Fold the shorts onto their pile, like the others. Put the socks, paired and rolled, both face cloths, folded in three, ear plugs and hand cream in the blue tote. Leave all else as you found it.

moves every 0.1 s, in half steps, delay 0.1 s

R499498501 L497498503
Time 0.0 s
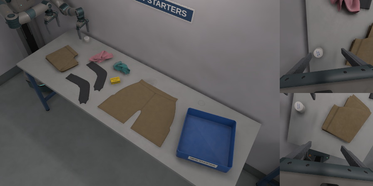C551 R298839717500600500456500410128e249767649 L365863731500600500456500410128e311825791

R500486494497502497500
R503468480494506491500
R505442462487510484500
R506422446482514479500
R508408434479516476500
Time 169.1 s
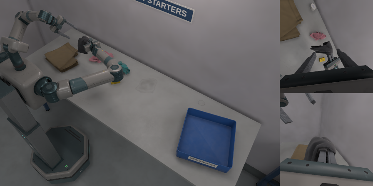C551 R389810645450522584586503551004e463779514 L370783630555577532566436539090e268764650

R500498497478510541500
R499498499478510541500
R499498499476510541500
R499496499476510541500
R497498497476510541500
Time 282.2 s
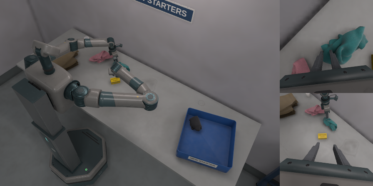C551 R463830560496582557600500507059e519782457 L453890656517598505532499405027e360811628

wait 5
L497502500
hold
hold
L499502499
hold
hold
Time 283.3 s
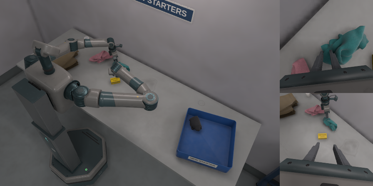C551 R463830560496582557600500507059e519782457 L453890656517598505532499405027e360812628

hold
L497502500
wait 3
L497502500503500500496
hold
L497504500
L497502500500500500500
hold
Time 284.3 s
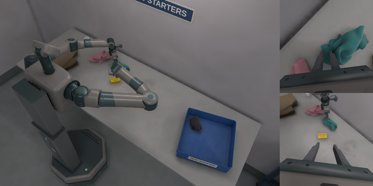C551 R463830560496582557600500507059e519782457 L453891656517598505532500405023e360812628

L497502500
L497504500500500500495
hold
hold
hold
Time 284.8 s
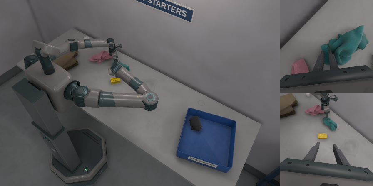C551 R463830560496582557600500507059e519782457 L453891656517598505532499405018e360812628

L497502500501500501495
hold
hold
L497502500
L497502500500500500496
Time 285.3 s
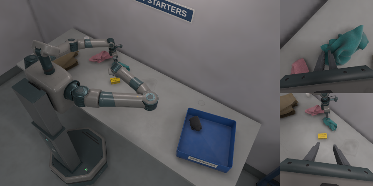C551 R463830560496582557600500507059e519782457 L453891656516599505532500405013e361812628

hold
hold
L497502500
L497502500501500499497
L497504500
L497502500501498499503
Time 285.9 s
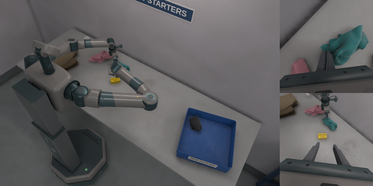C551 R463830560496582557600500507059e519782457 L453891656517598505531499405004e361813628

hold
L497502500500500500495
L497504500
hold
hold
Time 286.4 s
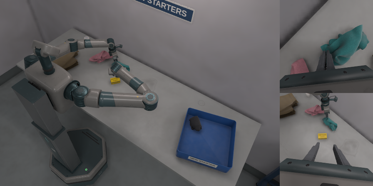C551 R463830560496582557600500507059e519782457 L453891656517598505532499405003e360813628

L497502500
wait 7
L500486500
L503468497
L507444493
L510424490
L507414487500498500500
